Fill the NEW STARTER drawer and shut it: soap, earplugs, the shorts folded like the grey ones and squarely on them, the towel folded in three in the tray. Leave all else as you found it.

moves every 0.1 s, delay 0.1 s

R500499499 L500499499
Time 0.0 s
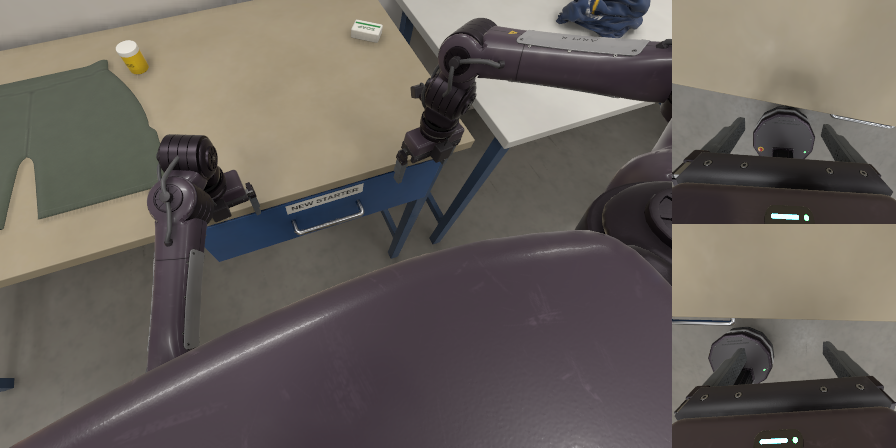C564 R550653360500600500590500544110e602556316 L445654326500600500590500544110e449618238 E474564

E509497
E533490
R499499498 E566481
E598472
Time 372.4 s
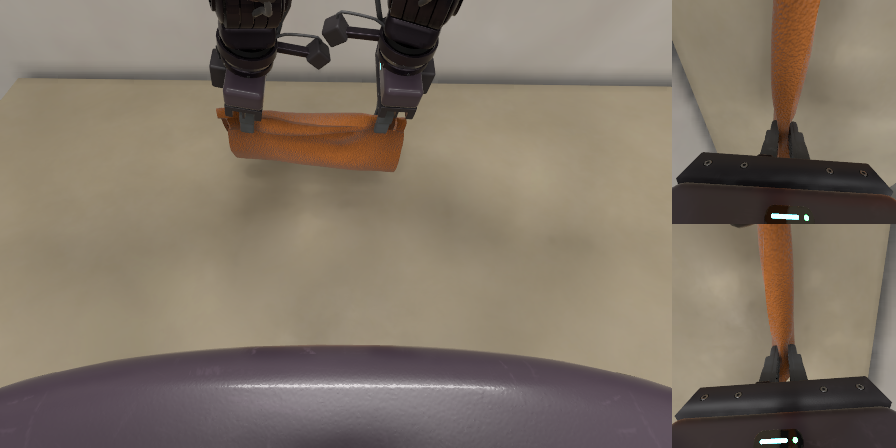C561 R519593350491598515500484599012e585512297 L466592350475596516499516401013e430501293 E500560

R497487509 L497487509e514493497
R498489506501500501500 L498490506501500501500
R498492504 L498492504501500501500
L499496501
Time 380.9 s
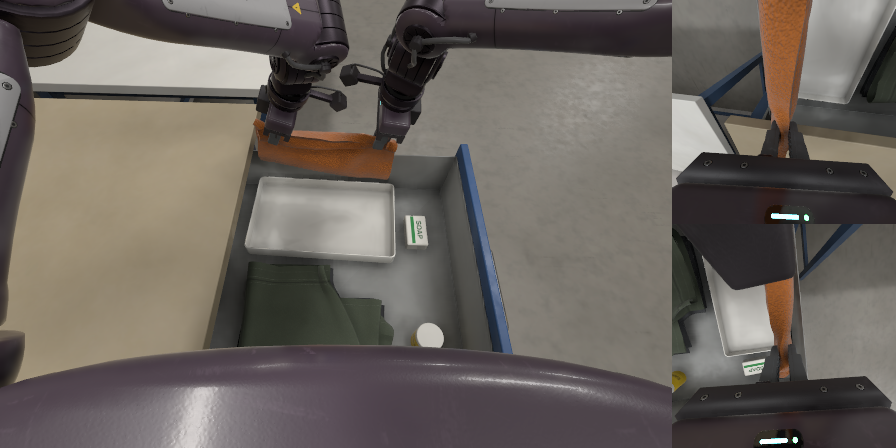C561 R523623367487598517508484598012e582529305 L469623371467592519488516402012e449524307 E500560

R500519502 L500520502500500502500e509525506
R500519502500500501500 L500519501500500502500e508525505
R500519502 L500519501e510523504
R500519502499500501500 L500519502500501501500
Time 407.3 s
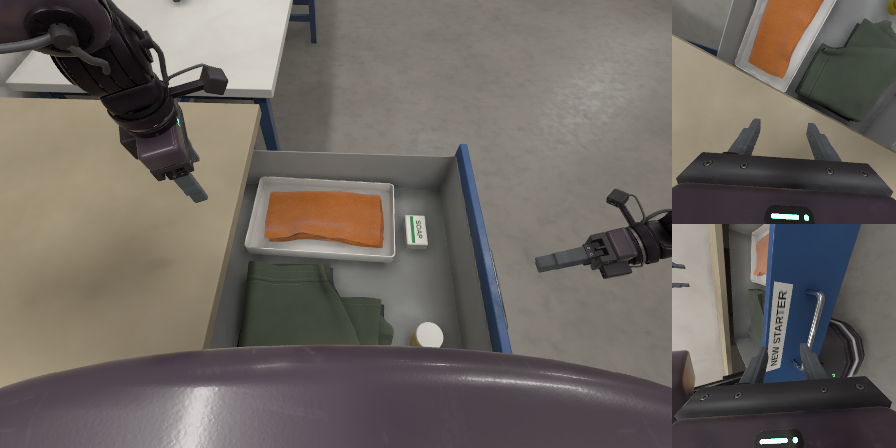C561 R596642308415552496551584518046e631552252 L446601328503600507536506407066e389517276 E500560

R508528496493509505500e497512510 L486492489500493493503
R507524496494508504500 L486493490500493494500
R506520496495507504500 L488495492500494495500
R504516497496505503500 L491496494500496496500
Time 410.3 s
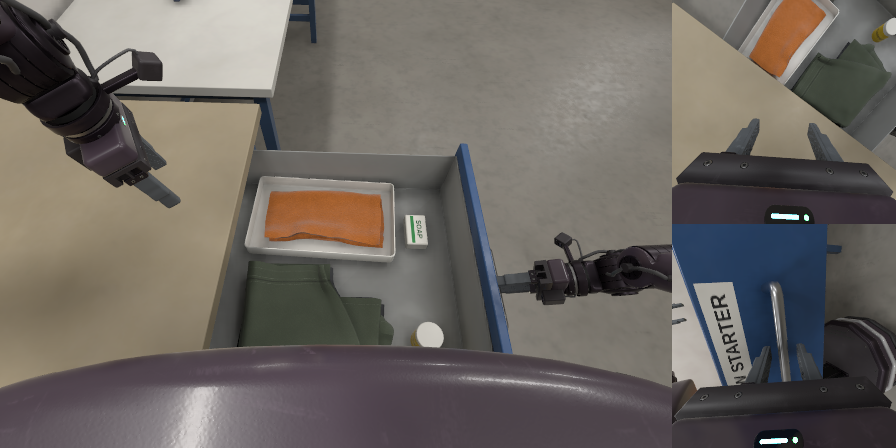C561 R583665306409542504542591498036e628567256 L438597322515598509549500413069e378525261 E500560

R499499499
hold
hold
R499500499500500500464
hold
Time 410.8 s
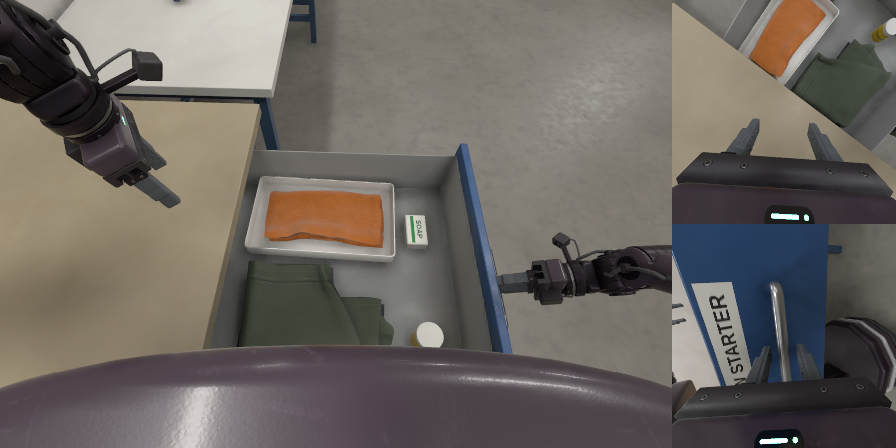C561 R583665306409542504542591498036e628567256 L438597322515598509549500413069e378525261 E500560

hold
hold
hold
hold
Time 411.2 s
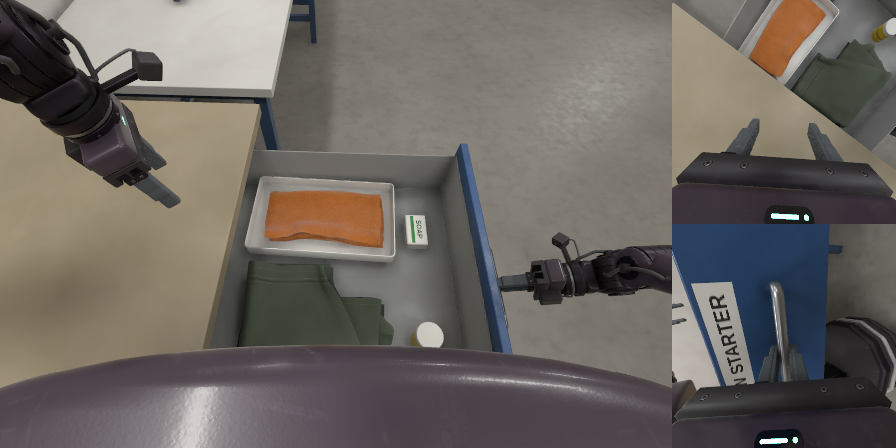C561 R582665307409542504542591498014e628567256 L438597322515598509549500413069e378525262 E500560

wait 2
R497499499
R493499499
R487499500
R482499500
R479499500500500500500
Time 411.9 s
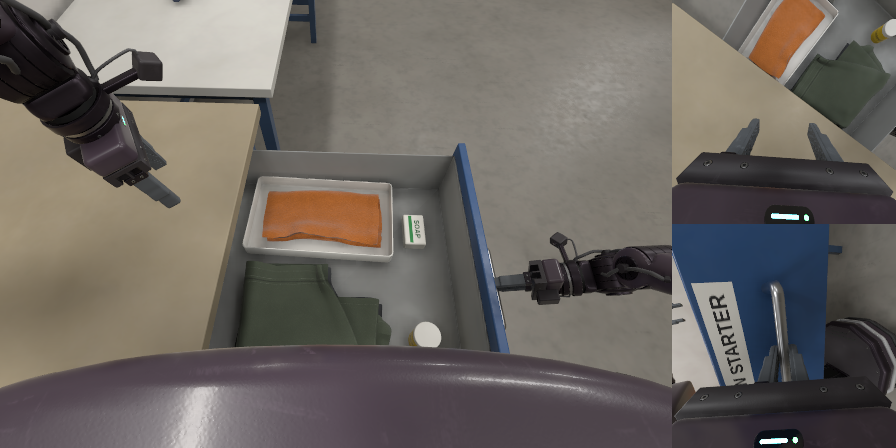C561 R580665307409542504542591498014e628567256 L438597323515598509549500413069e378525262 E500560

R478499500
R478499500
R478499500
R478499500
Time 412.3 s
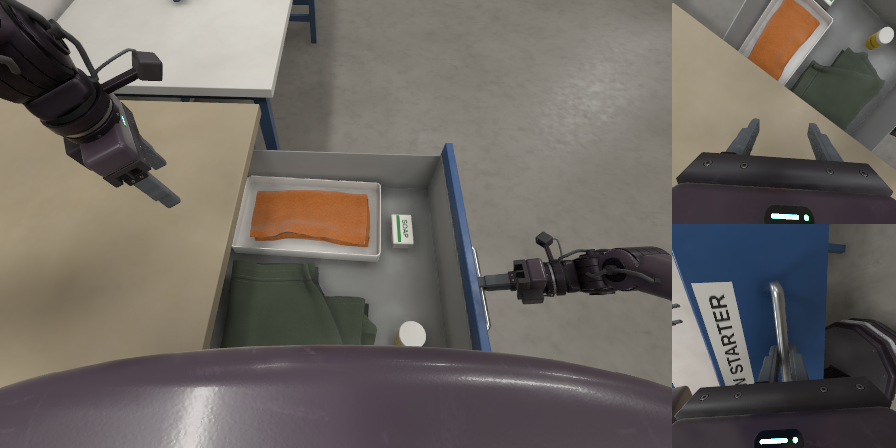C561 R573665307410542505542591498014e628568255 L438597323515598509549500413069e378525262 E500560

R478499500
R478499501e498502505
R478499501
R478499501
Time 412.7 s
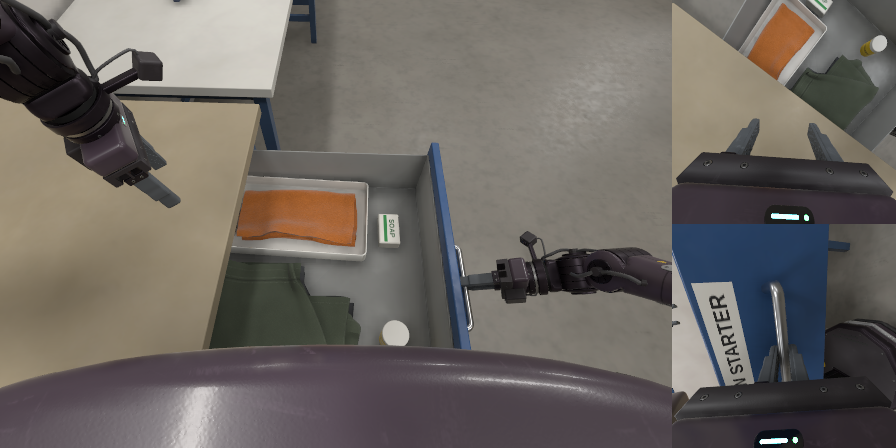C561 R564665307410542505542591498014e628568255 L438597323515598509549500413069e378525262 E500560

R478499501 L499500499
R478499501
R478499501
R478499501
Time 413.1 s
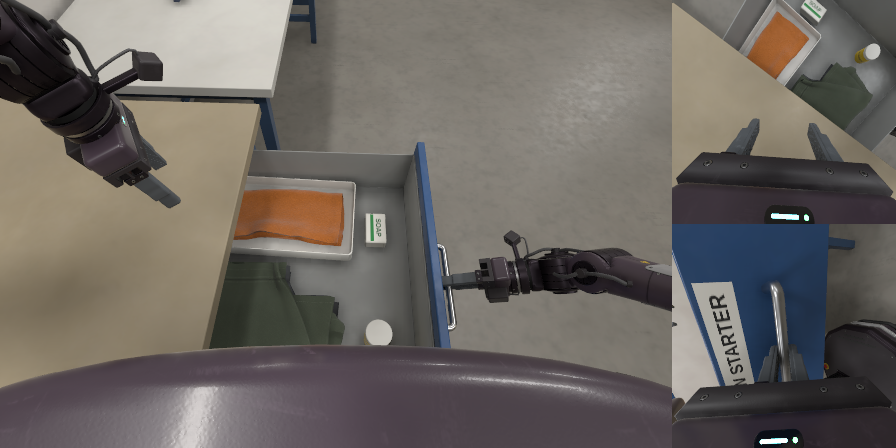C561 R556665308410542505542591498014e627570256 L438597323515598509549500413069e378525262 E500560

R478499501
R479499501
R479499501
R478499501
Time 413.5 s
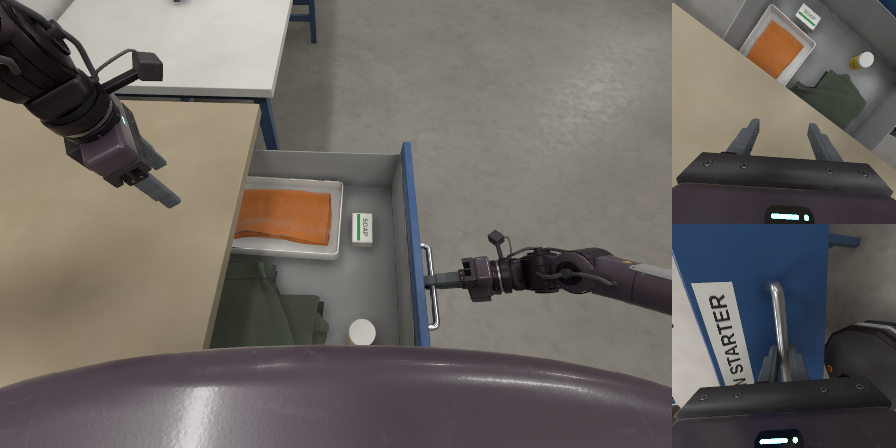C561 R548665308410542505542591498014e626572257 L438597323515598509549500413069e378525262 E500560

R478499501
R478499502
R479499502
R479499502
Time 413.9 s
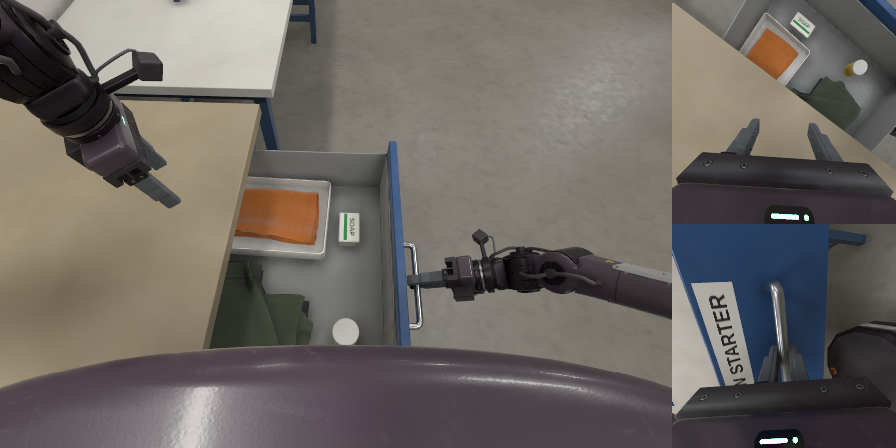C561 R539665308409542504542591498014e625574259 L438597323515598509549500413069e378525262 E500560

R479499502e495505509
R478499502
R479499502
R479499502
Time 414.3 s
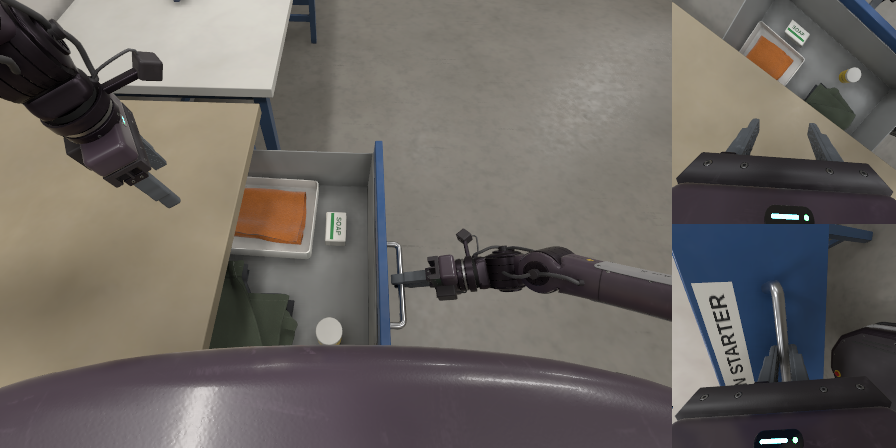C561 R531665309409542504542591498014e623576262 L438597323515598509549500413069e378525262 E500560

R479499502
R479499502
R479499502
R479499502
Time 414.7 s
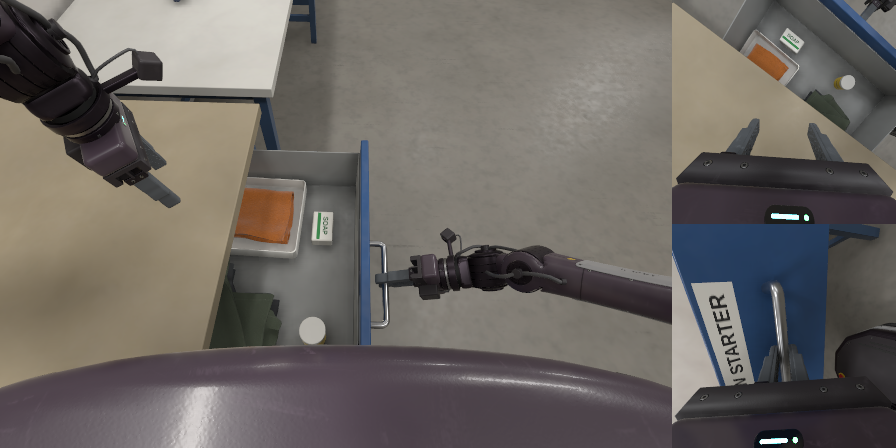C561 R523665309409542504542591498014e621579264 L438597323515598509549500413069e378525262 E500560

R479499503
R479499503
R479499503
R480499503
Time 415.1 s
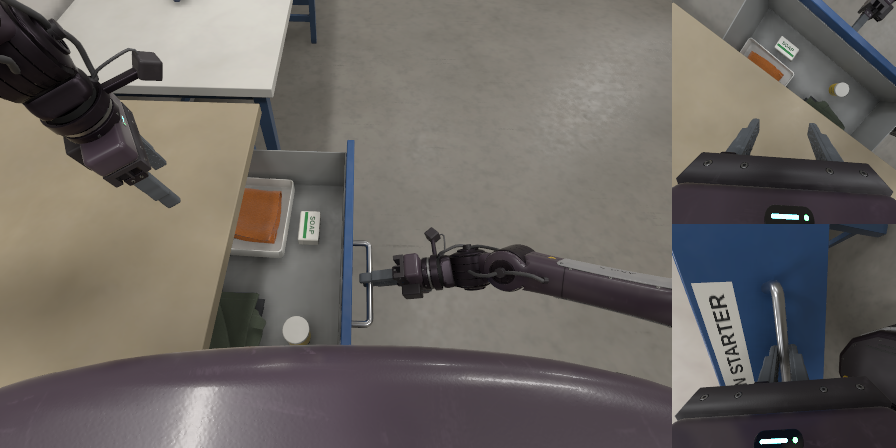C561 R515665309409542504542591498014e618583266 L438597323515598509549500413069e378525262 E500560

R480499503
R480499503
R479499503e490506510
R479499503
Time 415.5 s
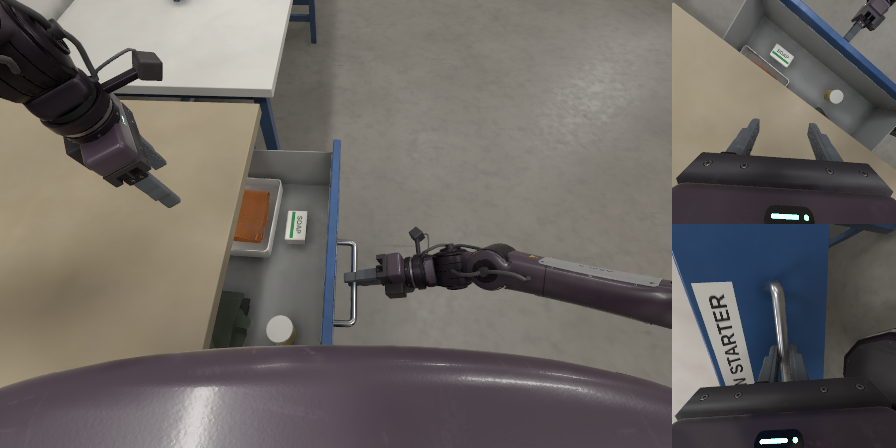C561 R506665310409542504542591498014e615586268 L438597323515598509549500413069e378525262 E500560

R480499503
R480499503
R480499503
R480499503
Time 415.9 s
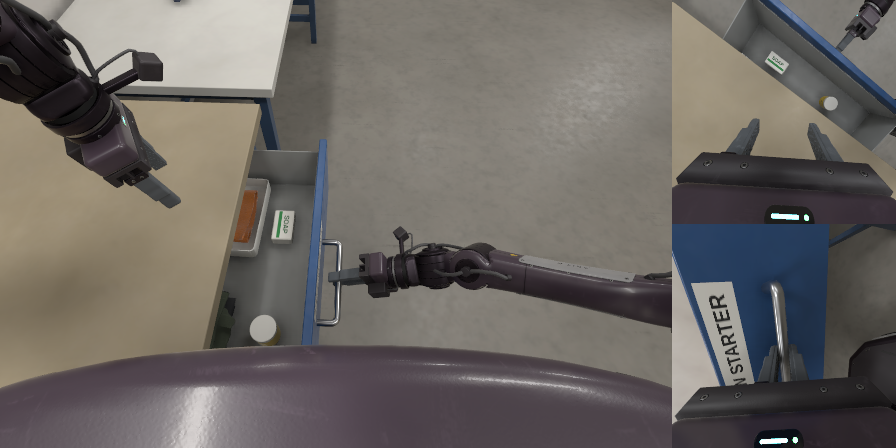C561 R498665310409542504542591498014e611589272 L438597323515598509549500413069e378525262 E500560

R480499504
R480499504
R480499504
R480499504
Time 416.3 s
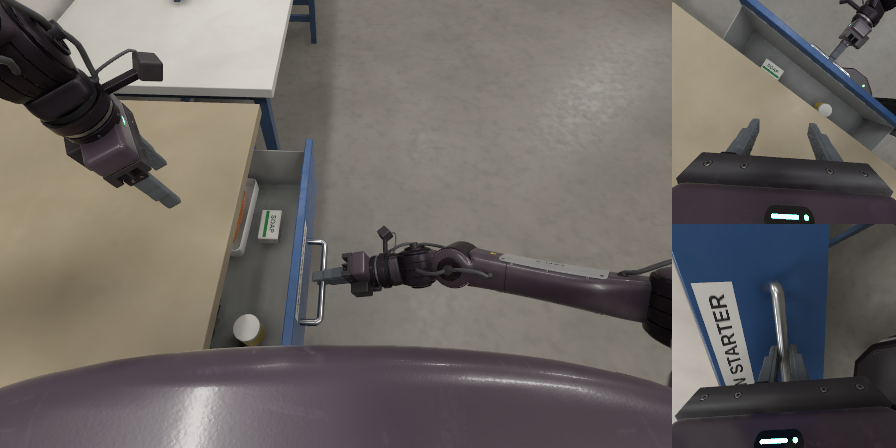C561 R490665310409542504542591498014e607593274 L438597323515598509549500413069e378525262 E500560

R480499504
R481499504e487505509
R481499504e486504510
R480499504
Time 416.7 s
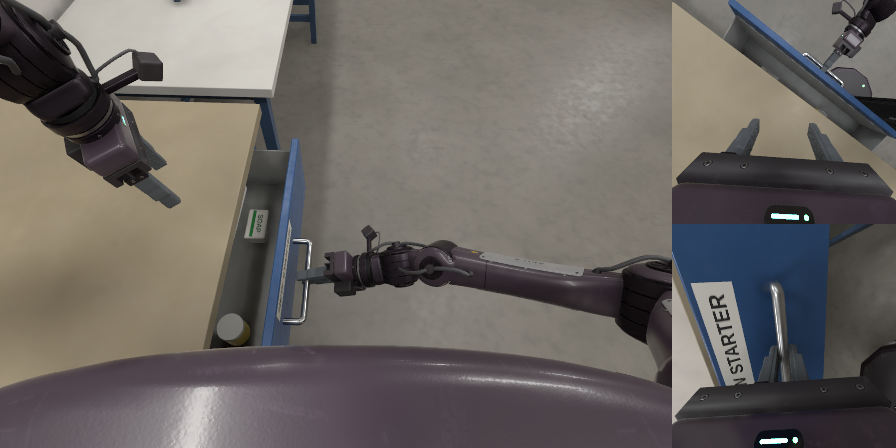C561 R481665311409542504542591498014e601595277 L438597323515598509549500413069e379525262 E500560

R480499504
R481499504
R481499504
R481499505
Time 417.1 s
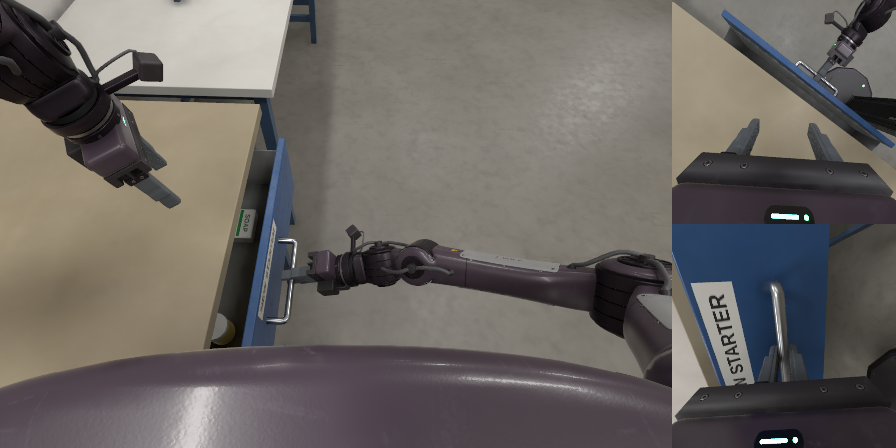C561 R473665311409542504542591498014e596598279 L438597323515598509549500413069e379525262 E500560

R481499505
R483499505
R486499504
R490499504
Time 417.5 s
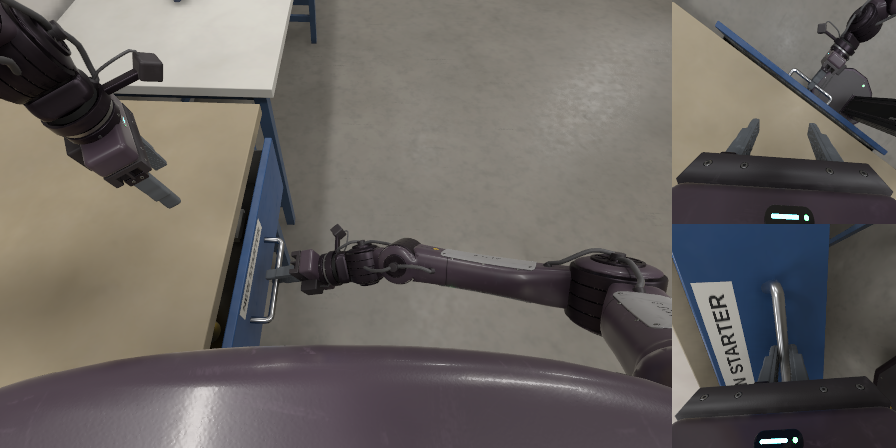C561 R465665311409542503542591498014e590601281 L438597323515598509549500413069e379525262 E500560

R493499504
R496499504
hold
hold
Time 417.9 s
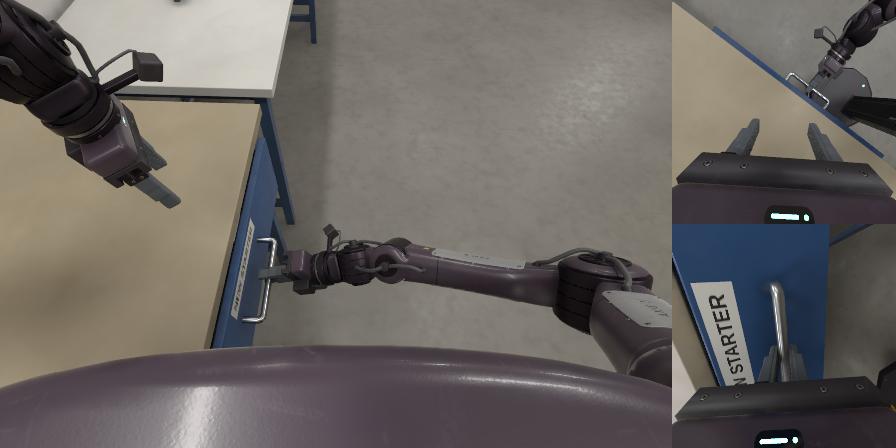C561 R462665311409542503542591498014e587602282 L438597323515598509549500413069e379525262 E500560

hold
R499499504
R497499504
R495499503
R493499503
R493499503
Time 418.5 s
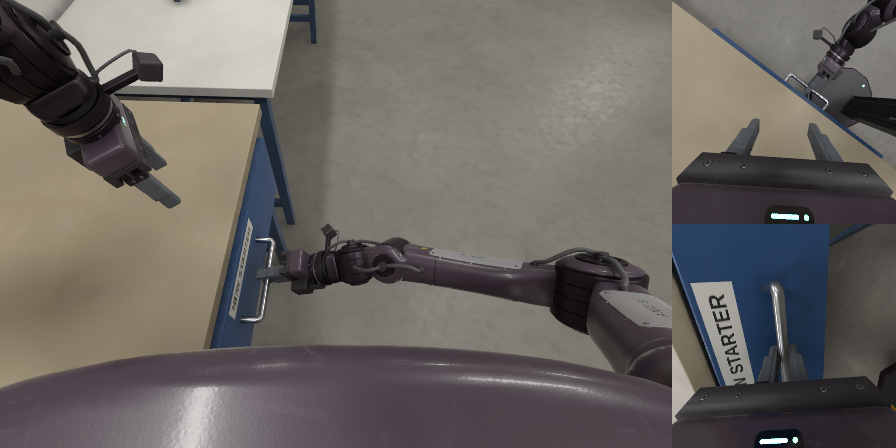C561 R461665311409542503542591498014e586602282 L438597323515598509549500413069e379525262 E500560

R493499502e494500504
R493499502e494500504
R493499501e494501502
R493499501
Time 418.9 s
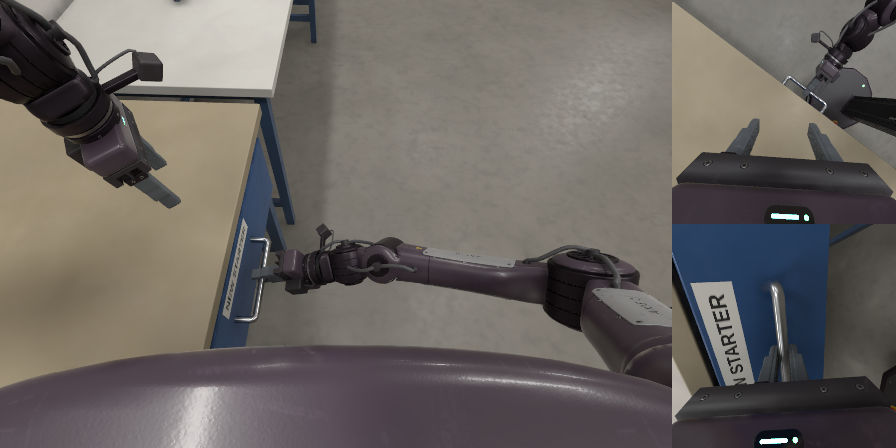C561 R458665311409542503542591498014e584602283 L438597322515598509549500413069e379525262 E500560

R492499500
R491499500
R490499500
hold
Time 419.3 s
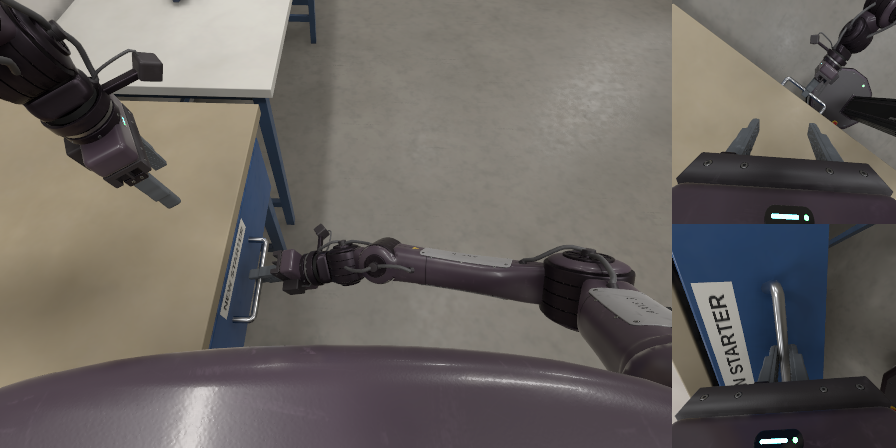C561 R457665311410543504543590498014e583602283 L438597322515598509549500413069e378525262 E500560

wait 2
R494499499
R497498499
R498498499
hold
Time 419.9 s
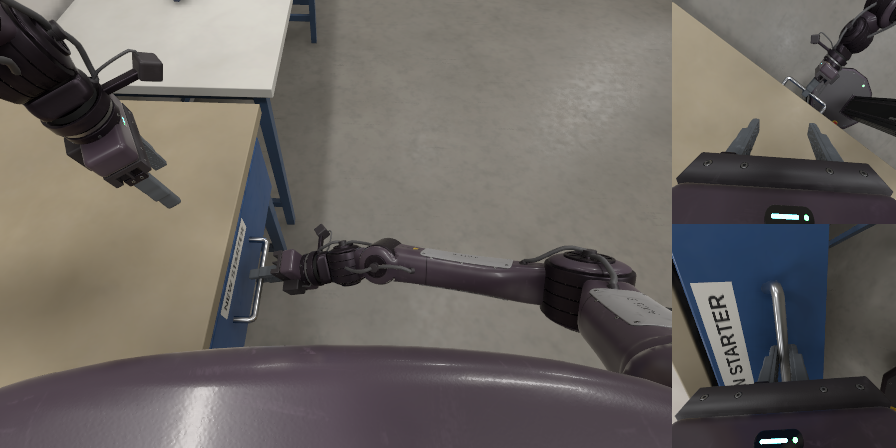C561 R457665311410543504543590498014e584602283 L438597322515598509549500413069e378525261 E500560

hold
hold
R497498499500500501532
hold
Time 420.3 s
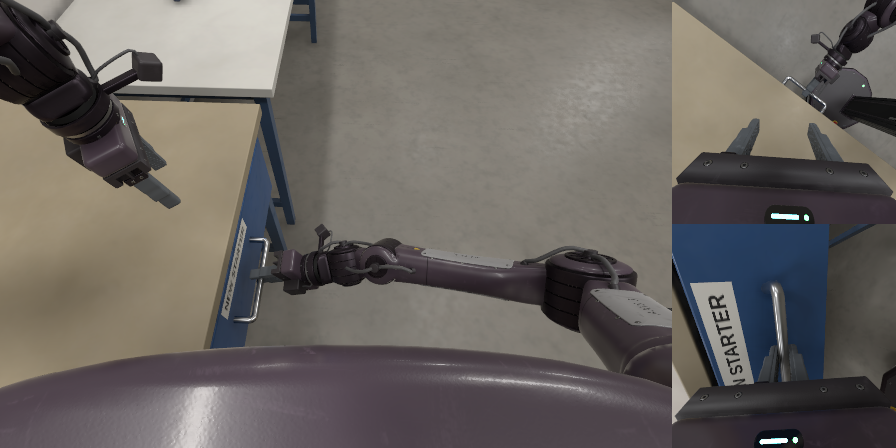C561 R458665311410543504543590498014e584602282 L438597322515598509549500413069e378525261 E500560

hold
hold
hold
R501500499
hold
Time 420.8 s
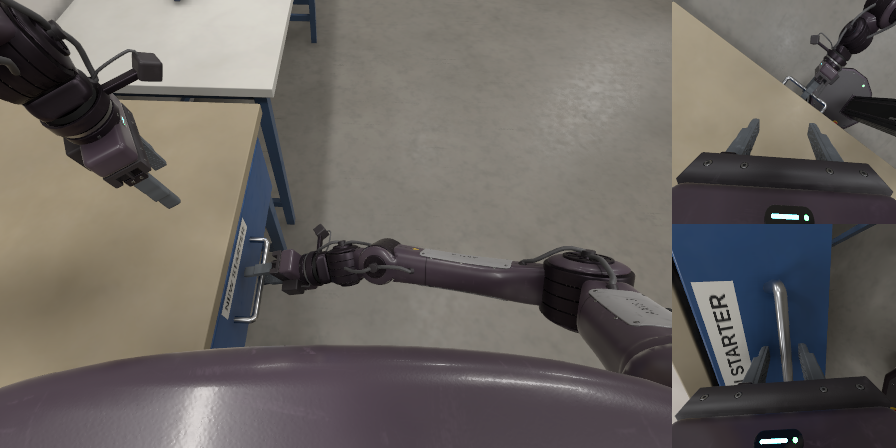C561 R457665311409542504542591498046e584603282 L439597322515598509549500413069e379525261 E500560

hold
hold
hold
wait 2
R502500499
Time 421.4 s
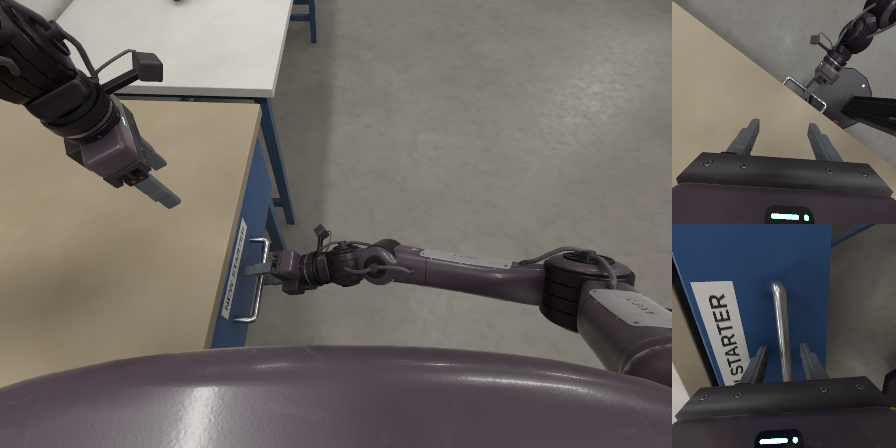C561 R457665311409542504542591498046e584603282 L439597322515598509549500413069e379525261 E500560

hold
hold
hold
R505497499
R510495499
